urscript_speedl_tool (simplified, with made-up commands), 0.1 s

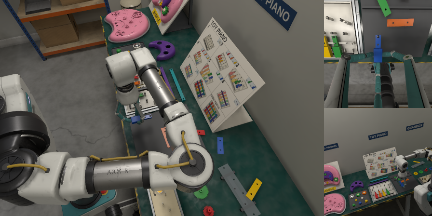R -148 732 467, 0 100 -1, -24 -1 -97, 29, tips 0 -21 199, 18 11 200, -18 11 199. Base. Camera 812, -4 82 58, 100 5 0

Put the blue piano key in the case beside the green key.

speedl(in_tool([-0.132, -0.198, 0.006, 0.00, 0.00, 0.00]), a=5)
rq_move(234)
set_thumb([0.000, 0.000, 0.000])
set_index([0.000, 0.000, 0.000])
set_middle([0.000, 0.000, 0.000])
set_base([0.000, 0.000, 0.00])
